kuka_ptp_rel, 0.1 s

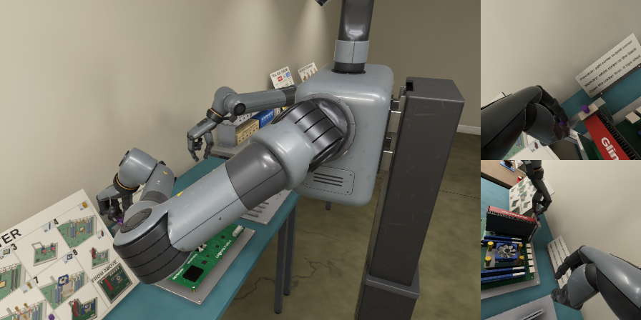R joints 27 71 -39 124 63 -53 12, 533 -185 209, 0 0 -100, 74 67 0, 7, tips 16 30 124, 25 63 125, 6 44 74, -13 40 67. L joints 39 57 -60 111 27 -63 68, 594 161 153, 1 0 -100, -100 3 -1, 6, tips 17 -34 124, 24 -57 125, 6 -57 126, -13 -40 67. Torso joints 777. Base. Camera -33 741 702, 37 -83 -43, -91 -41 0

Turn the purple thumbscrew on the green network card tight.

R: GRIP(7.5)
L: PTP_REL {A1 0.68, A2 1.78, A3 -0.39, A4 -0.14, A5 4.15, A6 4.93, A7 -7.35}
L: GRIP(0.0)
L: SET_thumb({thumb_x 0.5, thumb_y -6.3, thumb_z -2.1})
L: SET_index({index_x -0.2, index_y -0.4, index_z -1.1})
L: SET_middle({middle_x 0.0, middle_y 2.2, middle_z -1.4})
